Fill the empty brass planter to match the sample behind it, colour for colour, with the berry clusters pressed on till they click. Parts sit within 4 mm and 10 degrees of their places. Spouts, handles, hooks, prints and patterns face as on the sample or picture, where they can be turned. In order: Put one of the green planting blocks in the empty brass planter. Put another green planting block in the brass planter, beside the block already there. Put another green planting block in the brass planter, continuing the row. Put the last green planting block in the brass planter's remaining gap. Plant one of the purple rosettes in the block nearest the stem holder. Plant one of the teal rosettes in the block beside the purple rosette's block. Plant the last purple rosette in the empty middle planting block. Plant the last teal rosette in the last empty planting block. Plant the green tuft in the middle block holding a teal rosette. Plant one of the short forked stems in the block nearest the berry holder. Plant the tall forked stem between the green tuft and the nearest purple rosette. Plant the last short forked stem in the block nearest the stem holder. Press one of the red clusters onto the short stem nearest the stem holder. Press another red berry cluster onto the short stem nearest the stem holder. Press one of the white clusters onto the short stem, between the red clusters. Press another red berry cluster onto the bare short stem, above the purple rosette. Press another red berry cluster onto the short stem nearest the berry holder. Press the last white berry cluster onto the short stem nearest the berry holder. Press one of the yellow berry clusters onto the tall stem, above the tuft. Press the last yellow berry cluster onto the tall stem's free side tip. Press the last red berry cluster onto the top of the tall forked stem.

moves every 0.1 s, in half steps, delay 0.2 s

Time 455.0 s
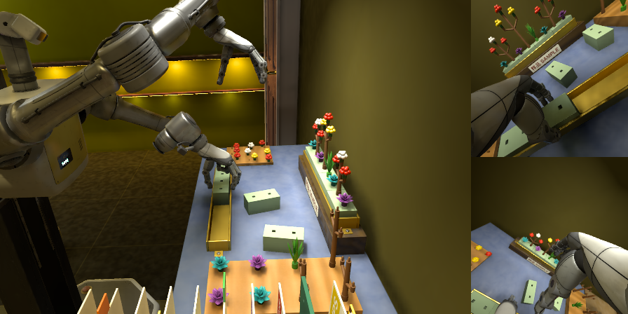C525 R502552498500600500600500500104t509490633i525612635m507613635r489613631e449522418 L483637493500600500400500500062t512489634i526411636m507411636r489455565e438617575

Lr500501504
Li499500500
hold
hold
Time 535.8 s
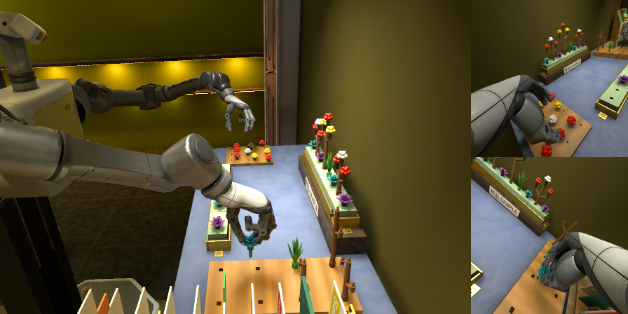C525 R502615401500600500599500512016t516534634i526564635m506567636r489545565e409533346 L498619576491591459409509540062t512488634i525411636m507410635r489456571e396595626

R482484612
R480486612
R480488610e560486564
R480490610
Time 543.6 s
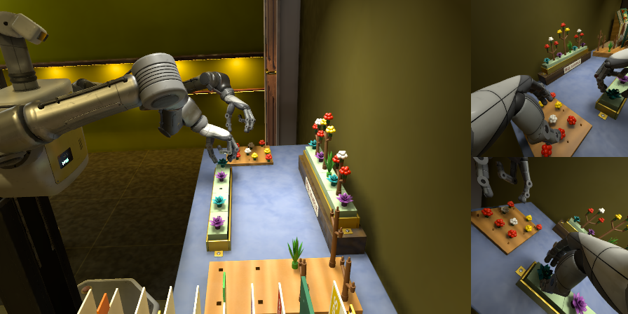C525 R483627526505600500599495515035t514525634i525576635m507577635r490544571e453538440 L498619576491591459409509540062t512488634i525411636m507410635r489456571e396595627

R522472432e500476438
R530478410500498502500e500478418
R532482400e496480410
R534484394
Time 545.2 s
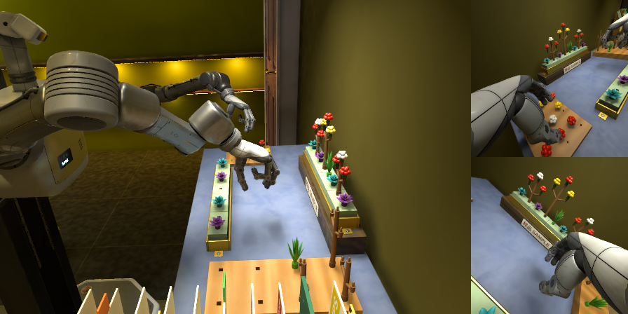C525 R510615450502600500598498518043t514521634i525580635m507581635r490544571e439529378 L498619576491590458409509540062t512488634i525411636m507410635r489456571e396595627

R536494394
R536494394498500500500e476498472
R534496394e482496480
R534498396500500500500e484500482
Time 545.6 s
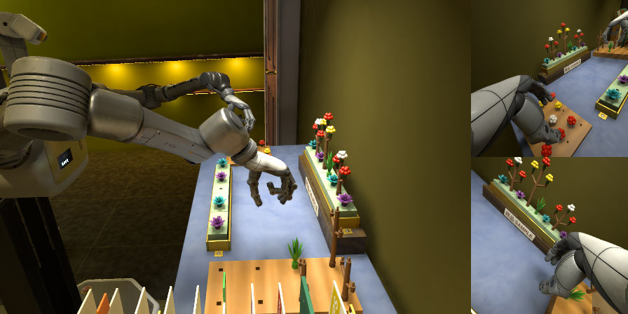C525 R518613426500600500598499519043t514521634i525580635m507581635r490544571e430529366 L498619576491591459409509540062t512488634i525411636m507410635r489456571e396595627

R532500402500498500500e490502488
R528502414
R522504432
R512506456
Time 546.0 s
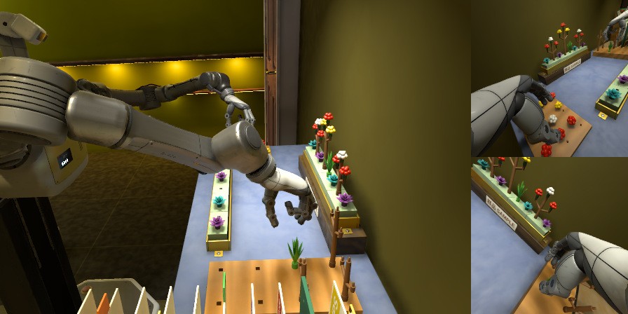C525 R526614405500600500598500520043t514521634i525580635m507581635r490544571e427528362 L498619575491591459409509540062t512488634i525411636m507410635r489456571e396595627

R506506476
hold
R498502498
R496500500500500500500
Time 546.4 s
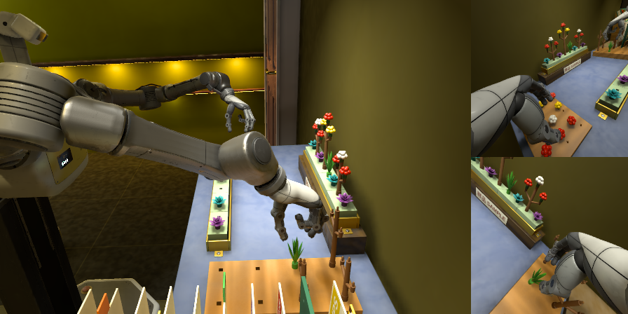C525 R528615399500600500598500520043t514521634i525580635m507581635r490544571e427530361 L498619575491591459409509540062t512488634i525411636m507410635r489456571e396595627

hold
R498498500
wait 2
R496506500
R496516500500502500500
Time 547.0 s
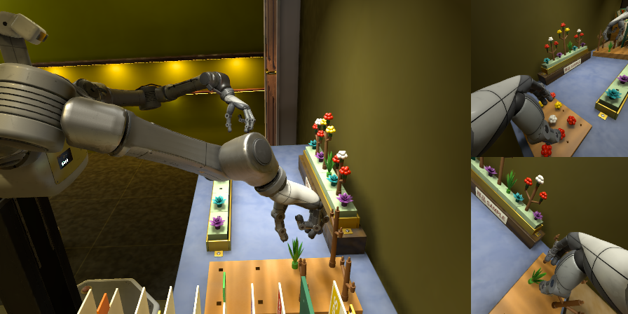C525 R528615399500600500598500520043t514521634i525580635m507581635r490544571e427530361 L498619575491591459409509540062t512488634i525411636m507410635r489456571e396595627

R496530500
R496540502500502500500
R496542500
R496536500e514520506
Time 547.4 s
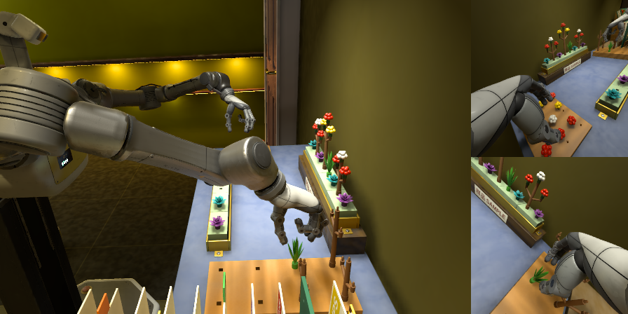C525 R528619399500600500598500519043t514521634i525580635m507581635r490544571e428532361 L498619576491591459409509540062t512488634i525411636m507410635r489456571e396595627

R496526500
R498514500
R498506498
hold
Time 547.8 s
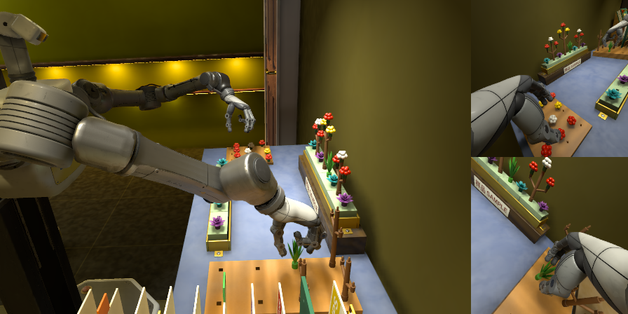C525 R527627400500600500598500519043t514521634i525580635m507581635r490544571e430537361 L498619575491591459409509540062t512488634i525411636m507410635r489456571e396595627

hold
Rt500503500i500499500m500499500
Rt501506500i500496500m500496500
hold
Rt501505500i500496500m500496500
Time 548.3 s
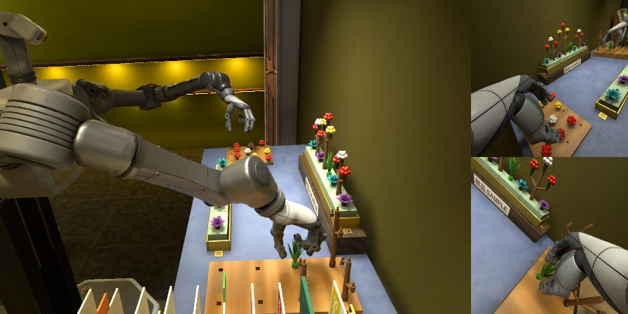C525 R527627399500600500598500519042t514522634i525580635m507581635r490544571e430537361 L498619576491591459409509540062t512488634i525411636m507410635r489456571e396595627

Rt501504500i500496500m500496500
Rt501504500i500496500m500496500
Rt501504500i500496500m500496500
Rt501504500i500496500m500496500
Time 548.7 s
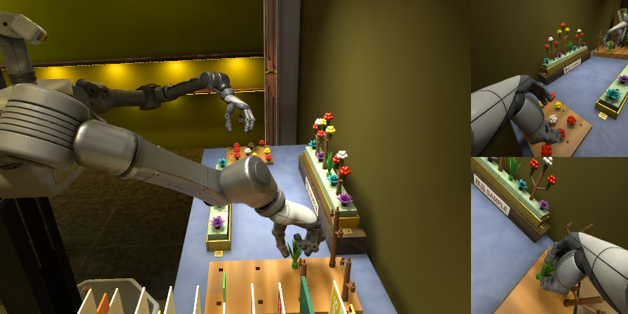C525 R527627399500600500598500519030t515529634i525575635m507575635r490544571e430537361 L498619576491591459409509540062t512488634i525411636m507410635r489456571e396595627

Rt501503500i500496500m500496500
Rt500499500i500496500m500496500
Rt500501500i500499500m500501500
Rt501506498i500499499m500500499r500500499
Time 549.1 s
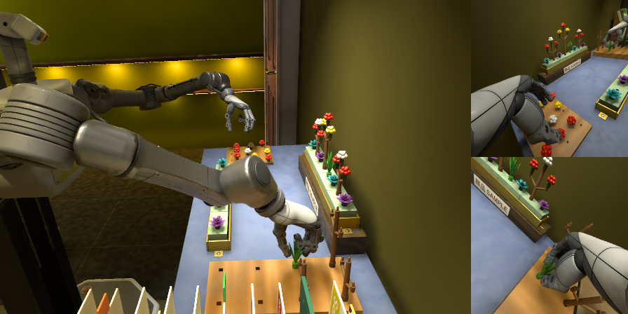C525 R527627399500600500598500519022t515532634i526570635m507570635r490544571e430537361 L498619576491591459409509540062t512488634i525411636m507410635r489456571e396595627

Rt501512497i500498499m500497499r500500497
Rt501512497i499495499m500495499
Rt501510498r500500497
Rt500509498i499494499m500494498r500500497
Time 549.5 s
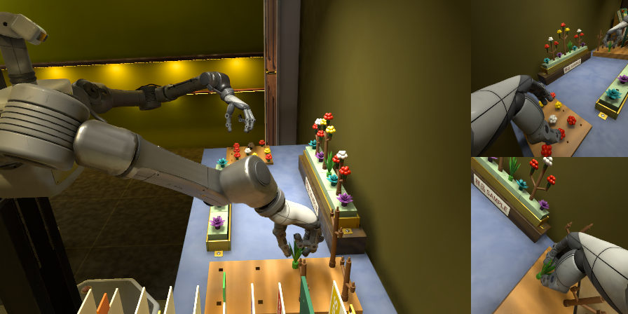C525 R527627399500600500598500519019t516534634i526570635m507570635r490544569e430537361 L498619576491591459409509540062t512488634i525411636m507410635r489456571e396595627

Rt500509497i499494498r500500497
Rt500510497r500500497
Rt501510497r500500497
Rt501510497m500496498r500501497
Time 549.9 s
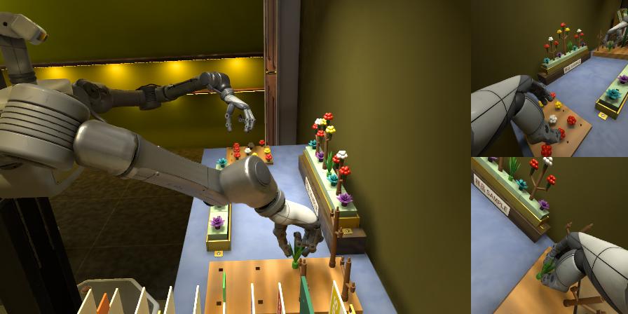C525 R527627399500600500598500519019t516534634i526569635m507569635r490544566e430537361 L498619576491591459409509540062t512488634i525411636m507410635r489456571e396595627

R496490500t501510497r500501497
R496482500t500510497
R498468500t500510498r499501498
R496460502t500510498
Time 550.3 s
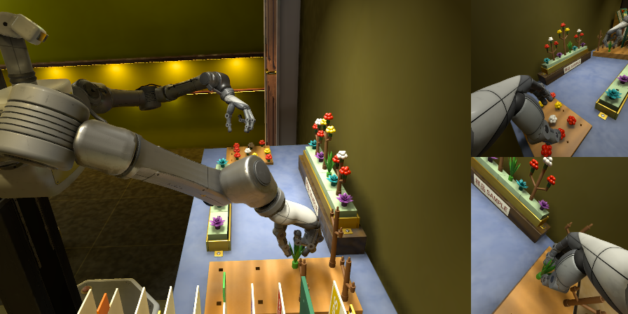C525 R527626399500600500598500519019t516534634i526569635m507569635r490545562e429536361 L498619575491591459409509540062t512488634i525411636m507410635r489456571e396595627

R488456516t500510498r500502499
R478460532t500510497
R464460556t500510497r500501500
R452462574t500510497e496472510
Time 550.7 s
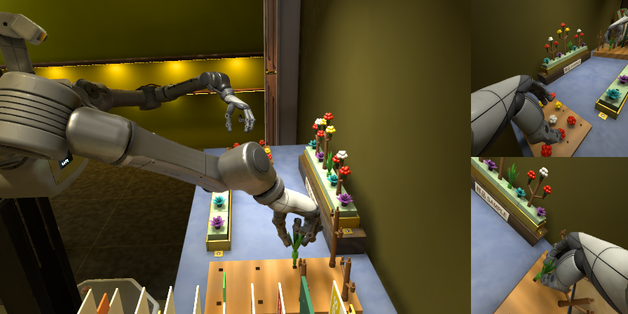C525 R527620401500600500598500519019t516534634i526569635m507569634r489546560e428532361 L498619575491591459409509540062t512488634i525411636m507410635r489456571e396595627

R446464586t500510497
R442468590t500510497
R442470592t500510497
R442472592t500510497e512476528
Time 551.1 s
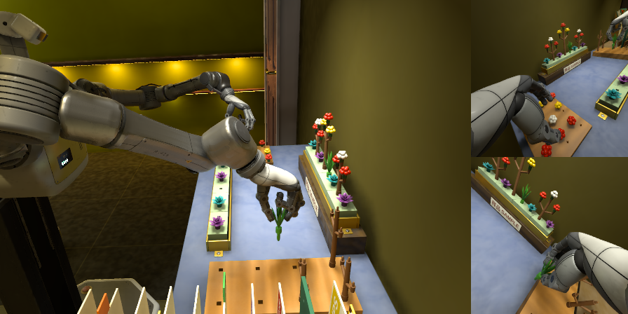C525 R518612415500600500598500519019t516534634i526569635m507569634r489547560e425527361 L498619576491591459409509540062t512488634i525411636m507410635r489456571e396595627

R442476592t500510497
R442478594t500510497
R442484594t500510497
R442490592t500510497e528482550
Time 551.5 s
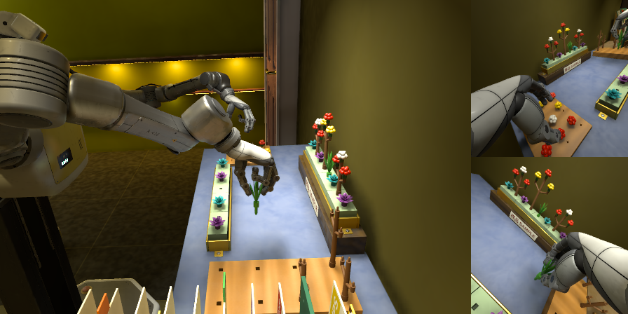C525 R504606437501600500598500519019t516534634i526569635m507569634r489547560e428521367 L498619576491591459409509540062t512488634i525411636m507410635r489456571e396595626

R442498592t500510498e530482556
R442508592t500510498
R444522586t500510497i499496499
R452532574t500510497
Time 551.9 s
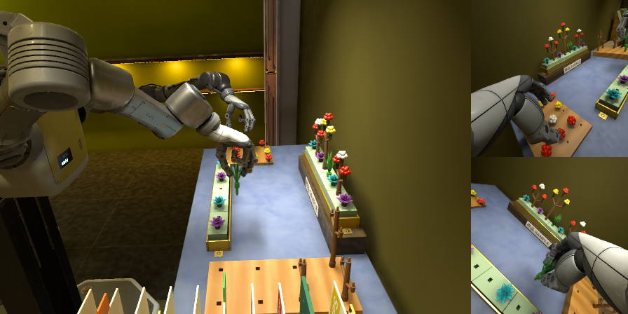C525 R492604457500600500598500519019t516534634i526569635m507569634r489547560e434518378 L498619576491591459409509540062t512488634i525411636m507410635r489456571e396595626

R464540554t500510497
R474540536t500510497i500495499e530524536
R486532518t500510497e520518524
R492522506t500510498m499495499e514516512
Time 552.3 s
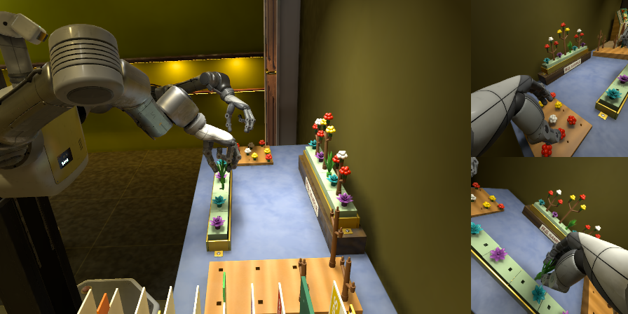C525 R484612472500600500598500519019t516534634i525569635m507570634r489547560e441523388 L498619576491591459409509540062t512488634i525411636m507410635r489456571e396595626

R496510500t500509498
R498504498t500509497
Rt500510497
Rt500510497
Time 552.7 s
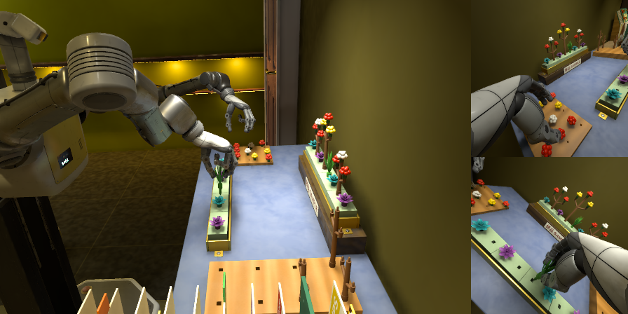C525 R482616474500600500598500519019t516534634i526569635m506569635r489547560e443524390 L498619576491591459409509540062t512488634i525411636m507410635r489456571e396595627

Rt500510497
Rt500510497
Rt500510497
R498500498t500509498m500495498
R498502498t500509498
R498506500t500509497
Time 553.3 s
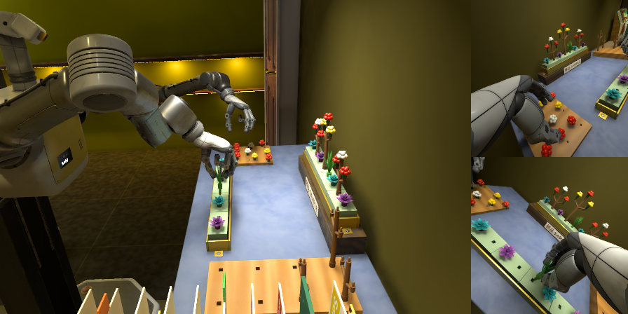C525 R483616474500600500598500519019t516534634i526569635m506569635r489547560e443525390 L498619576491591459409509540062t512488634i525411636m507410635r489456571e396595627

R498508500t500510497
R498512498t500510497
R498512498t500510497
R498510498t500510497
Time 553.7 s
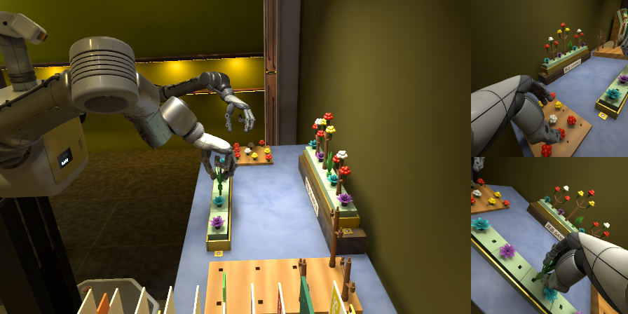C525 R483618474500600500598500519019t516534634i526569635m506569635r489547560e444526390 L498619576491591459409509540062t512488634i525411636m507410635r489456571e396595626

R498508498t500510497
Rt500509497
Rt500509497
Rt500509498
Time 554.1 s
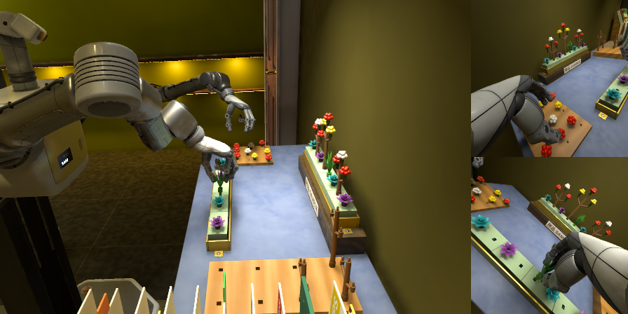C525 R483620474500600500598500519018t516534634i526569635m506569635r489547560e445528390 L498619576491591459409509540062t512488634i525411636m507410635r489456571e396595626

Rt500509498
Rt500512497i498494498m500494498
R496500498500498498500t501519494i498491497m500491496
R494502496500498494500t501521493i498490497m500490496
R492504496502498490500t501521493
R490506496502498490500t501520493
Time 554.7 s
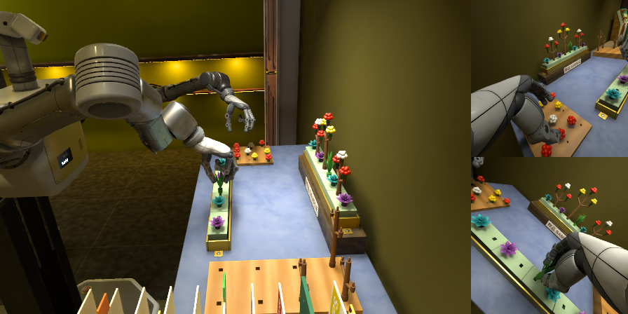C525 R482620474501600500598499520017t516535634i525568635m507569634r489547560e445529389 L498619576491591459409509540062t512488634i525411636m507410635r489456571e396595626

R492512496502498492500t501520493i499490497
R496518498t500520493
R498520498500500498500t500520494
R498520498t500520494
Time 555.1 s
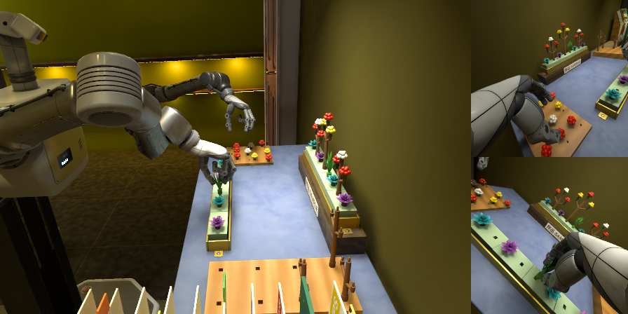C525 R481622473507600501598493521017t516535634i526568635m507569635r489547560e446532388 L498619576491591459409509540062t512488634i525411636m507410635r489456571e396595626

R498516498t500520493
R498512498t500519493i498490497e504506506
R498512496t500519494
Rt500518494
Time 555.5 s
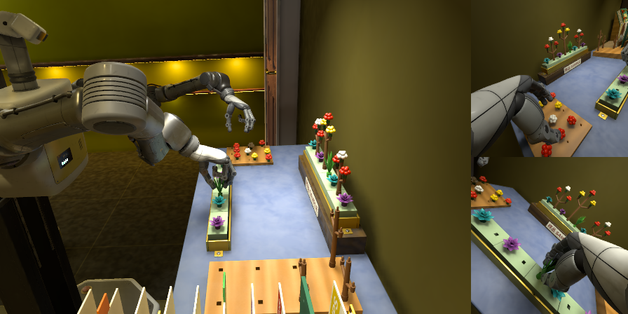C525 R481625474508600501597492521016t516536633i526568635m507569634r489547560e447535389 L498619576491591459409509540062t512488634i525411636m507410635r489456571e396595626

Rt500518494
Rt500518494
Rt500522492i498488496m499488495
R498506498t501525490i498487495m499487494
R498502498t500519493i498490497m500490496
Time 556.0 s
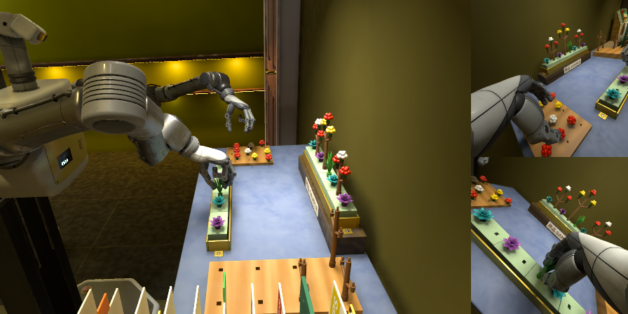C525 R481626474508600501597492521015t516537633i526567635m507568634r489547560e447535389 L498619576491591459409509540062t512488634i525411636m507410635r489456571e397595626

Rt500506498i499497499m500497499
Rt500499500i500501500m500500501
Ri500501500m500501500
Rt500499500i500501500m500501500
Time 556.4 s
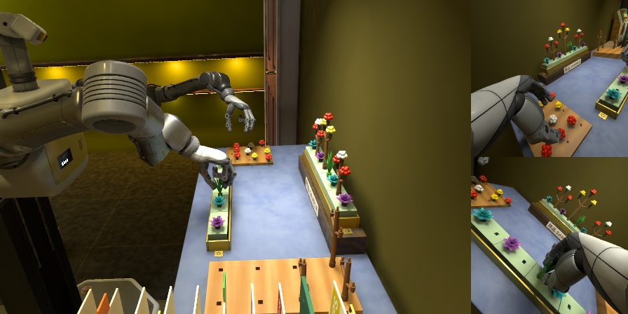C525 R482626474508600501598492521017t516535633i526568635m506569634r489547560e447535389 L498619576491591459409509540062t512488634i525411636m507410635r489456571e397595626

R498498498i500502500m500501500
Rt500497500i500503500m500503500
Rt499494500i500505500m500506500r500499503
Rt499493501i500505501m500505501r500497506
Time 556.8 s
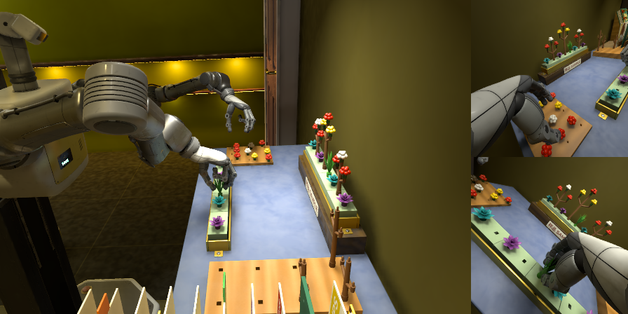C525 R481626474508600501598492521020t516534633i526570635m506571634r489547560e447535389 L498619576491591459409509540062t512488634i525411636m507410635r489456571e396595627

Rr500497507
Rt499497501r500498507
hold
Rt500499500i500501500r500500503
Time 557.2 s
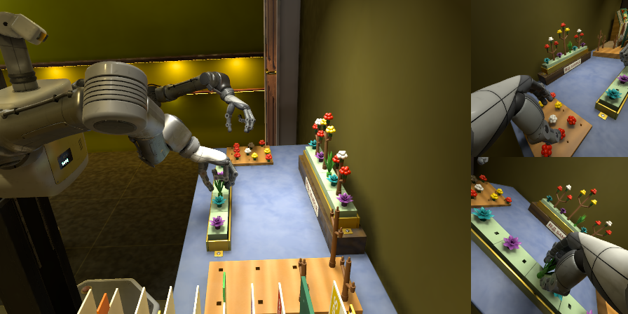C525 R481626474508600501598492521032t515527634i526575636m506576635r489544567e447535389 L498619576491591459409509540062t512488634i525411636m507410635r489456571e396595627

hold
hold
R498488498
R498476498
R498458496
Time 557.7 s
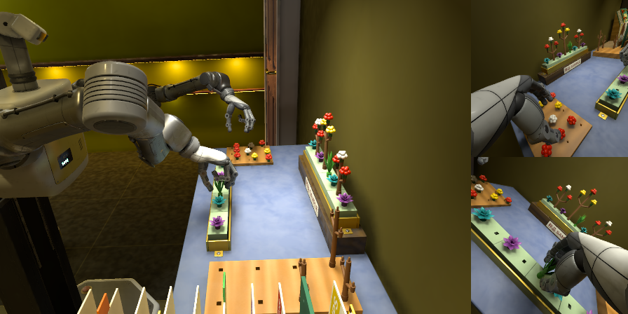C525 R481625474508600501598492521034t514526634i526576636m506576635r489543571e447534389 L498619576491591459409509540062t512488634i525411636m507410635r489456571e396595627

R500448490t500502500i500498500m500499500
R510448472500502500500t500504499i499497499e474462478
R522458448500504502500t501509498i499495499m500497499r500501498e466466462
R534470424500504502500t500499500i500499500m500499500r500500501e460478444
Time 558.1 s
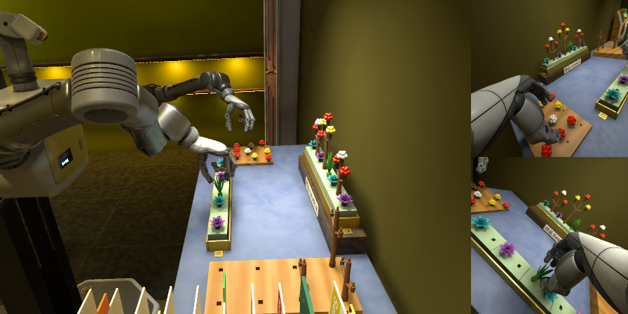C525 R482616471508600501598492520031t515528634i526574635m506575635r489543571e442527385 L498619576491590458409509540062t512488634i525411636m507410635r489456571e396595627

R540478408500506502500t499497501i500501501r500500501e456490436
R544482400500506502500e456496436
R544484400500506502500i500501500e456498442
R544486398500506502500e458500448
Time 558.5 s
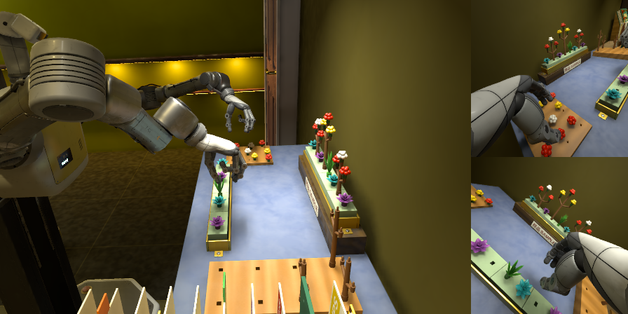C525 R491611454506600501598494516030t515528634i525574636m506574635r489544571e433524372 L498619575491590458409509540062t512488634i525411636m507410635r489456571e396595626

R544488400500508502500e462500456
R546488400500508502500e466500464
R546488400500506502500e470502470
R546490398498506500500e472502472
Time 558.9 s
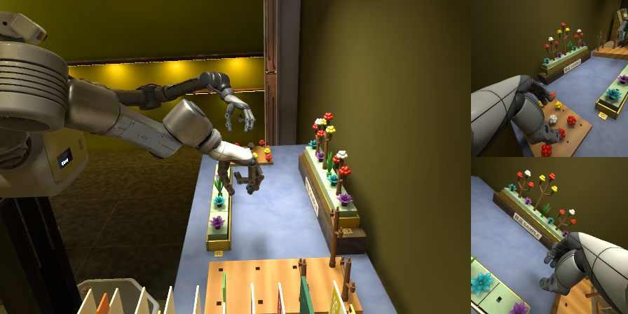C525 R499609435504600501599496512030t515527634i525574635m506574635r489544571e426524364 L498619576491591459409509540062t512488634i525411636m507410635r489456571e396595627

R544490398498508500500e478502478
R544492398500508502500e484502484
R544494400500506502500e490502490
R546496400500506500500
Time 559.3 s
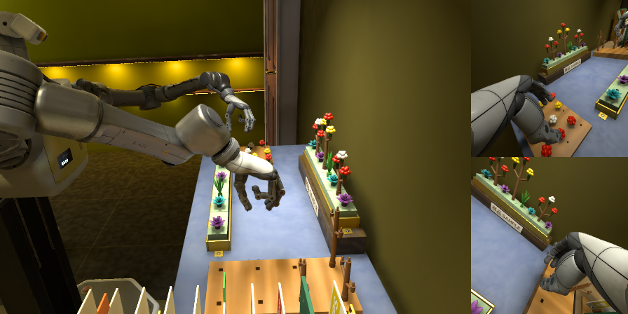C525 R511607411502600501600498507030t515527634i525574635m506574635r489544571e418524357 L498619576491591459409509540062t512488634i525411636m507410635r489456571e396595627

R546496400498508500500e500522488
R544498400498508502500
R540502406500506502500
R536504420500504500500
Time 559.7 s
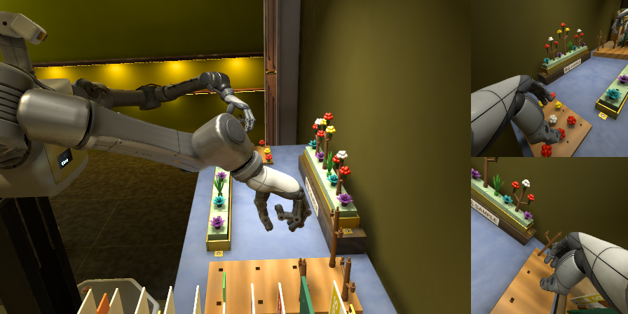C525 R519606393501600500600499503030t515527634i525574635m506574635r489544571e417526355 L498619576491591459409509540062t512488634i525411636m507410635r489456571e396595626

R528506436498504500500
R518506458498504500500
R508506476
hold
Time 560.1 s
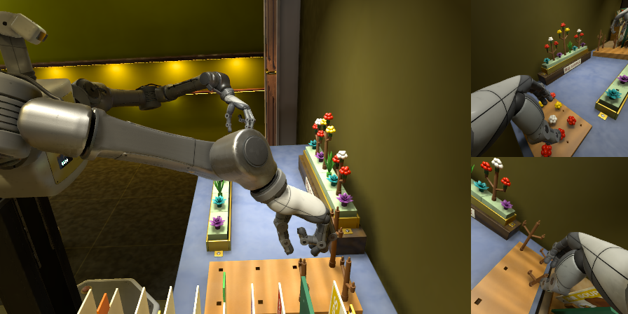C525 R527608377500600501600500500030t515527634i525574635m506574635r489544571e419529354 L498619575491591459409509540062t512488634i525411636m507410635r489456571e396595627

R498500498
hold
hold
R498510500
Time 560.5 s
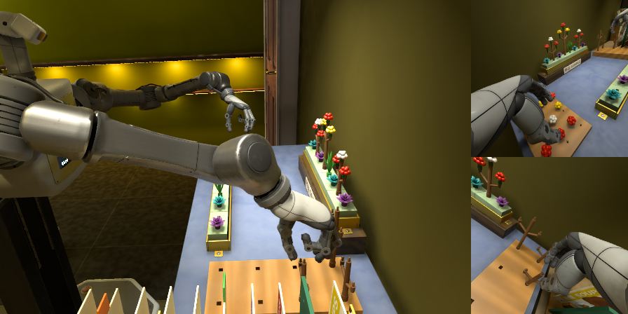C525 R528609375500600500600500499030t515527634i525574635m506574635r489544571e419530354 L498619575491591459409509540062t512488634i525411636m507410635r489456571e396595627

R496524502
R496542502500500498500e514516504
R496554500e520522506
R496558500
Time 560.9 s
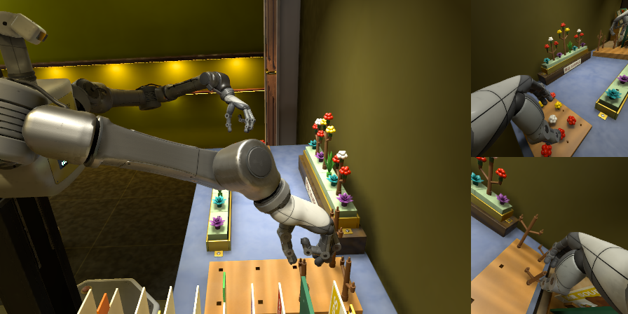C525 R527614376500600500600500499030t515527634i525574635m506574635r489544571e421532354 L498619575491591459409509540062t512488634i525411636m507410635r489456571e396595627

R496554498
R498538498
R498522500
R498508502
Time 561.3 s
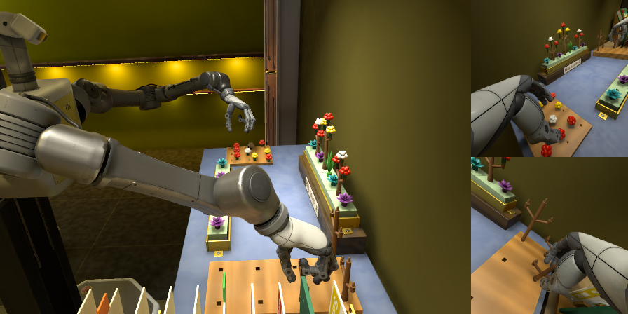C525 R527624375500600500600500499030t515527634i525574635m506574635r489544571e422536354 L498619575491591459409509540062t512488634i525411636m507410635r489456571e396595627

R496502500
hold
Rt500503500i500498500m500499500
Rt501506500i500495500m500495500
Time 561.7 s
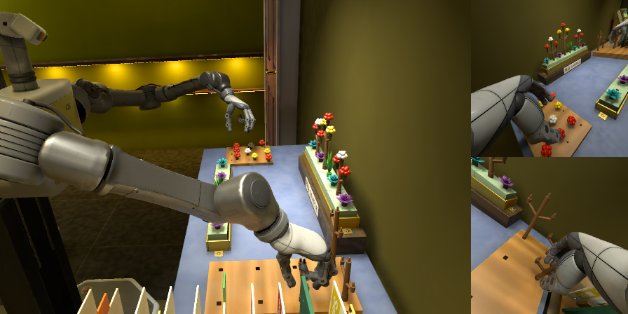C525 R527626376501600500600499499030t515527634i525574635m506574635r489544571e423538354 L498619575491591459409509540062t512488634i525411636m507410635r489456571e396595627

Ri500495500
Rt501505500i500495500m500495500
Rt501504500i500495500m500495500
R498498500t501504500i500495500m500495500
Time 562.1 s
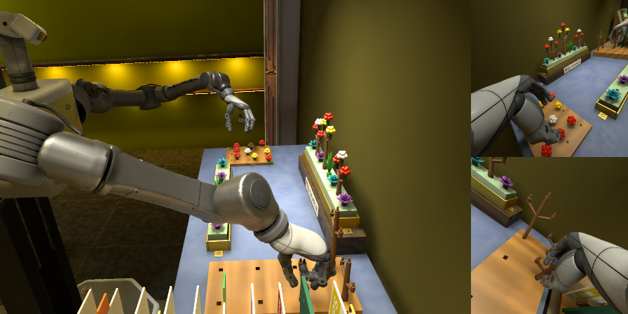C525 R527626376501600500600499499020t516533634i526569635m506569635r489544571e423538354 L498619575491591459409509540062t512488634i525411636m507410635r489456571e396595627

Rt501504500i500495500m500495500
Rt501504500i500495500m500495500
Rt501504500i500494500m500495500
Rt501505500i500494500m500495500
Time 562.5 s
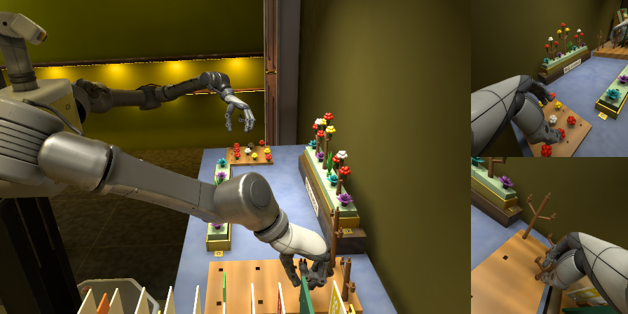C525 R527626376501600500600499499008t517538634i526562636m506562635r489544571e423538354 L498619575491591459409509540062t512488634i525411636m507410635r489456571e396595627

Rt500503499i500498499m500499499
Rt501507497i499498498m500499498r500500498
Rr500500497
Rt501507498i499496499m500496499r500500497
